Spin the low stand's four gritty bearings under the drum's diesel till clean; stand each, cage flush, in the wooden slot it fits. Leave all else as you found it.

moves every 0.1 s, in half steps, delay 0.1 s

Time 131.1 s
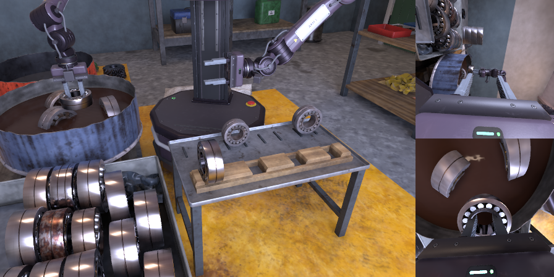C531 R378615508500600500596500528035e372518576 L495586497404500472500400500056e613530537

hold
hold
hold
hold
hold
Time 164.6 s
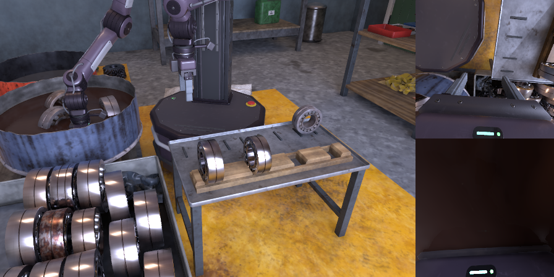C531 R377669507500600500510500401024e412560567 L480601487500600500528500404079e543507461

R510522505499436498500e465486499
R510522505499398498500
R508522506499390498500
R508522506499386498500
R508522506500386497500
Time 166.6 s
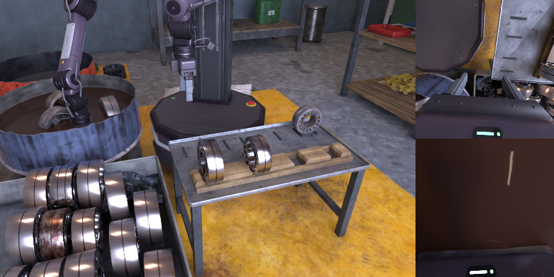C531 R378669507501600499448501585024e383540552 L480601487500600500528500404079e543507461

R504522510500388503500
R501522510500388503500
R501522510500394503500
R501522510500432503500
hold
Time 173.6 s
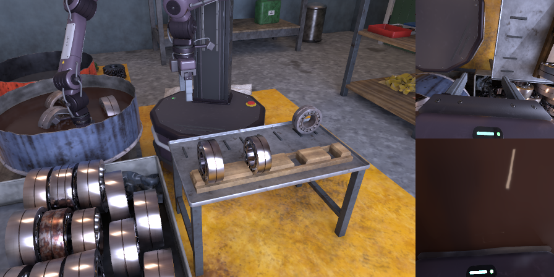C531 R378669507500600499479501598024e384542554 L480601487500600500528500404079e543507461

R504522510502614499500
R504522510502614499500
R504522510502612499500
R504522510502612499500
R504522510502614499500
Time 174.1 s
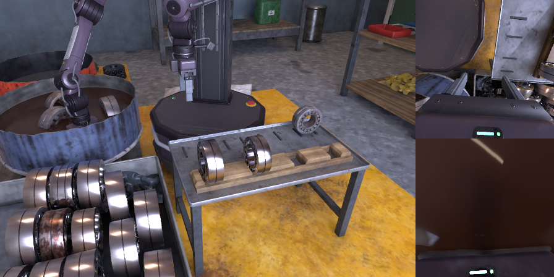C531 R378669507500600500574501567024e389547560 L480601487500600500528500404079e543507461

R504522510500614500500
R505522512500612500500
R505522509499612498500
R505522509499614498500
R505522509500614500500
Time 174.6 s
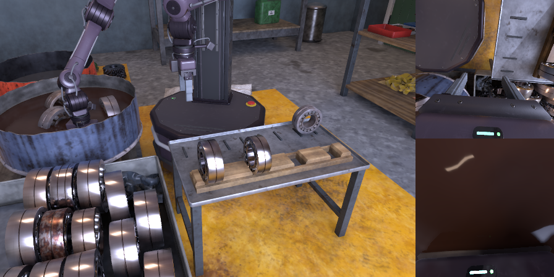C531 R378669507500600500595500470024e398553564 L480601487500600500528500404079e543507461

R505520509500612500500
R505520509500614500500e543524507
R505520509500614500500
R505520509500612500500
R505520509500596500500
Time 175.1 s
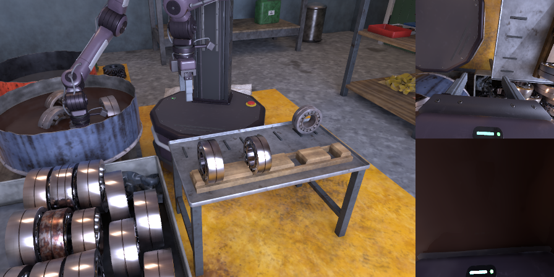C531 R377669507500600500521500402024e410560566 L480601487500600500528500404079e543507461

R507520508500520500500
R507520508500438500500
R505520509500398500500
R505520509500390500500
R505520509499388498500
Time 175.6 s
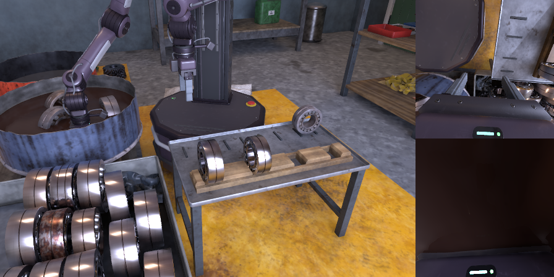C531 R378669507500600500544500410024e405557566 L480601487500600500528500404079e543507461

R505520509499388498500
R505520509499388498500
R505520509499388498500
R507520508500386500500
R508520509500388500500
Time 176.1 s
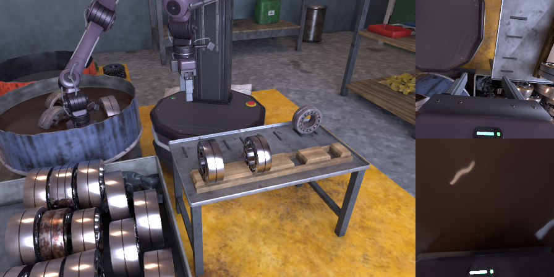C531 R377669507500600500598500483024e396552563 L480601487500600500528500404079e543507461

R506520510500388500500
R506520510502388499500
R506520510502388499500
R506520510502386499500
R508520512502386499500
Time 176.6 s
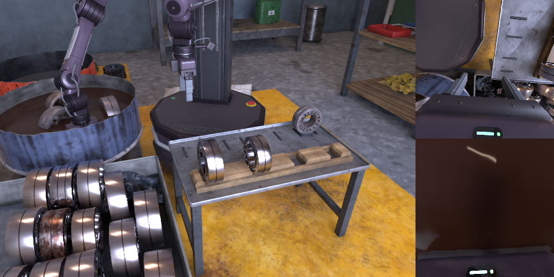C531 R377669507500600499556501583024e387545557 L480601487500600500528500404079e543507461

R508520512502388499500
R508520512503388500500
R508520512501386502500
R506520513501388502500
R503520513501388502500
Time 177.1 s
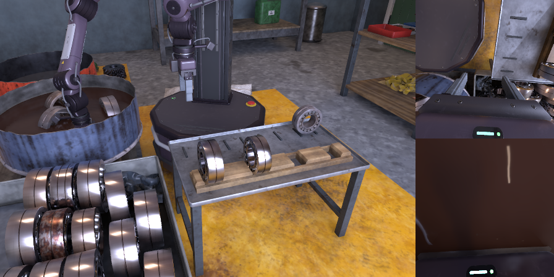C531 R378669506500600499457501590024e383540551 L480601487500600500528500404079e543507461

R503520513501386502500
R503520513501386502500
R502520514501388502500
R501520513501396502500
R501520513501434502500
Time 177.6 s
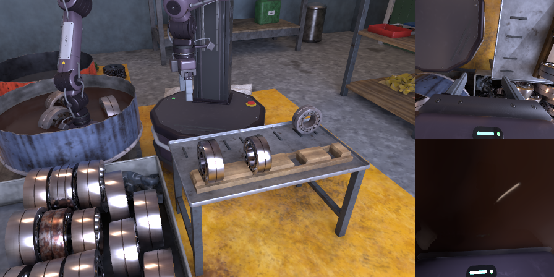C531 R378669506501600500400501509024e380536545 L480601487500600500528500404079e543507461

R501520513501474502500
hold
hold
hold
R501520513501544502500
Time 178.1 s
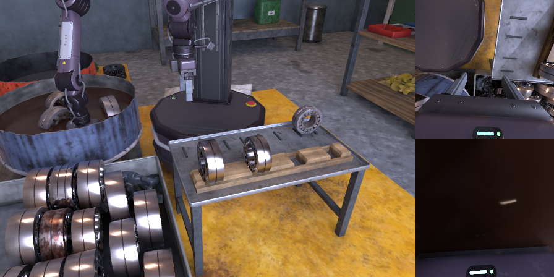C531 R378669506501600500401501489024e380536545 L480601487500600500528500404079e543507461

R501520513501592502500
R501520513501610502500
R502520514501612502500
R502520514501612502500
R503520513501612502500
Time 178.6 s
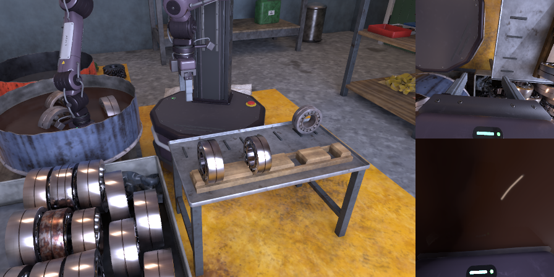C531 R378669507500600499426501568024e382539551 L480601487500600500528500404079e543507461

R503520513503612500500
R502520511502612499500
R502520511502612499500
R505520512502612499500
R505520512502612499500
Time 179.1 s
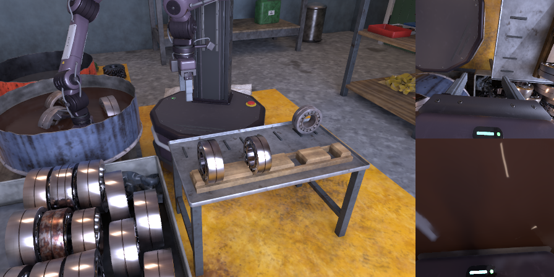C531 R378669507500600499511501599024e385543555 L480601487500600500528500404079e543507461

R504520510502612499500
R504520510502612499500
R504520510499614498500
R504520510499614498500
R505520509499612498500
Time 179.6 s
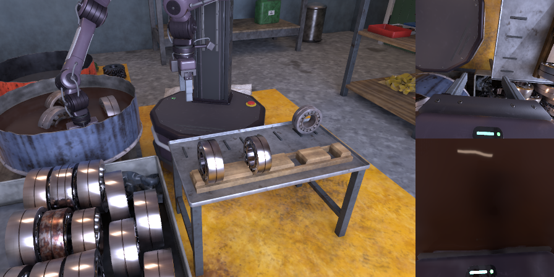C531 R378669507500600500595501531024e392550562 L480601487500600500528500404079e543507461

R507520508499612498500
R505520509499612498500e536524511
R505520509499612498500e538524510
R505520509499614498500e542526511
R505520509500614500500
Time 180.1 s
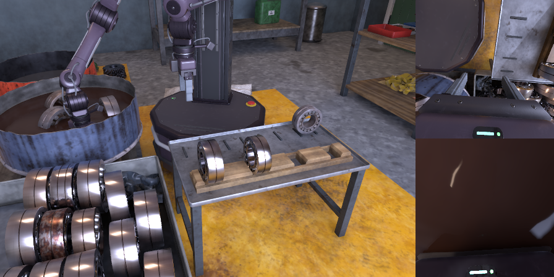C531 R378669507500600500575500434024e402556565 L480601487500600500528500404079e543507461

R504520510500612500500
R504520510500612500500
R504520510500598500500
R504520510500520500500
R505520509500438500500
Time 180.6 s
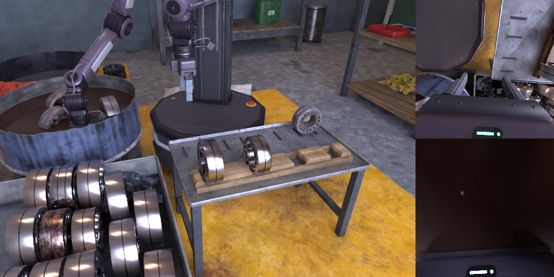C531 R378669507500600500495500400024e412561566 L480601487500600500528500404079e543507461

R505520509500398500500
R504520510500390500500
R504520510500388500500
R504520510499388498500
R505520512499388498500
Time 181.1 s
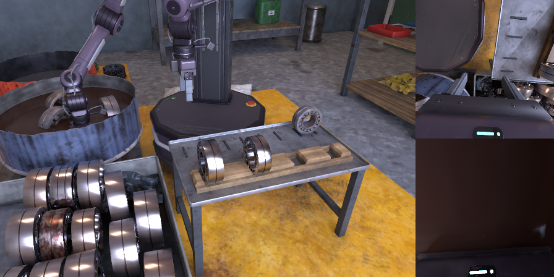C531 R378669507500600500577500436024e399554564 L480601487500600500528500404079e543507461

R506520510500388500500
R506520510500388500500
R506520510500388500500
R506520510500388500500
R506520510500386500500
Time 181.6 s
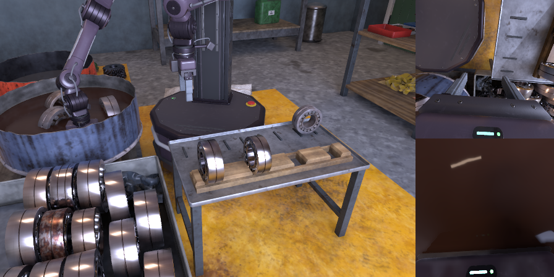C531 R378669507500600500594500534024e390548560 L480601487500600500528500404079e543508461

R506520510500386500500
R506520510500388500500
R506520513500388500500
R506520513500386500500
R506520513500386500500
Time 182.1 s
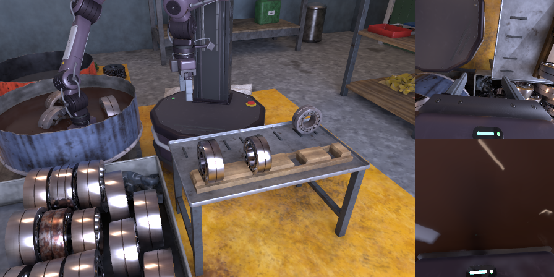C531 R378669506500600499518501598024e385543554 L480601487500600500528500404079e543507461

R506520513500388500500
R506520513501388502500
R505520515501388502500
R505520515501388502500
R503520516501386502500
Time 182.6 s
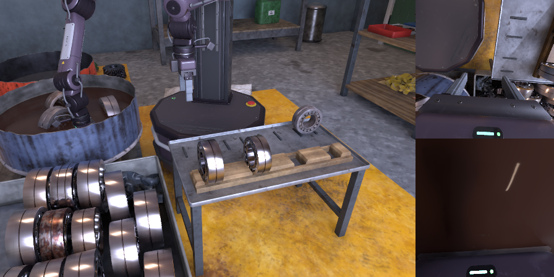C531 R378669506500600499431501573024e382539550 L480601487500600500528500404079e543507461

R503520516501386502500
R502520517501396502500
R502520517501434502500
hold
hold
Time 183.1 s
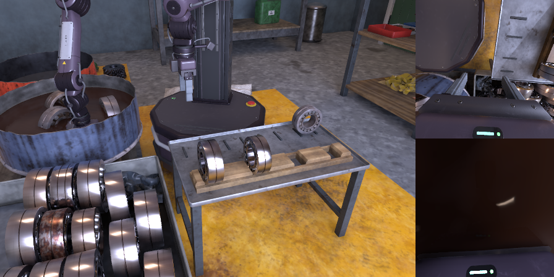C531 R378669506501600499401501490024e380536545 L480601487500600500528500404079e543507461

hold
R500520516503506500500
R500520516503544500500
R502520517503586500500
R502520517503606500500
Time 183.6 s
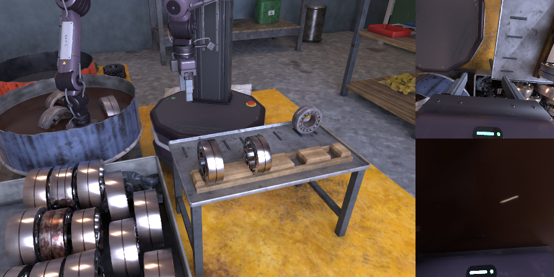C531 R378669506500600499401500512024e381537547 L480601487500600500528500404079e543507461

R502520517503612500500
R503520516502612499500
R503520516502612499500
R505520515502612499500
R505520515500612497500
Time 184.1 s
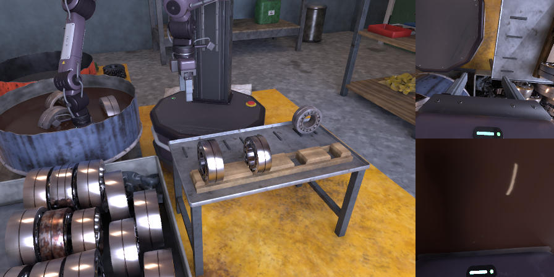C531 R378669506499600499450500587024e383540551 L480601487500600500528500404079e543507461

R505520515500612497500
R505520512500614497500
R505520512500614497500
R505520512499612498500
R504520510499612498500
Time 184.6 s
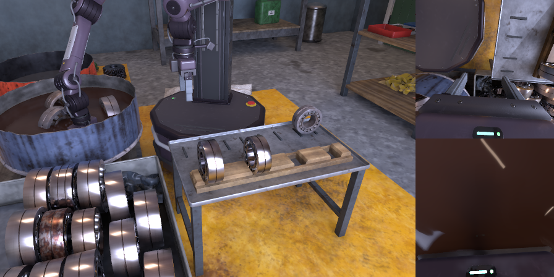C531 R378669507499600500559500581024e388546558 L480601487500600500528500404079e543507461

R507520508499612498500
R505520506499612498500
R505520506497614500500e529522515
R504520507497614500500e532522515
R505520503497612500500
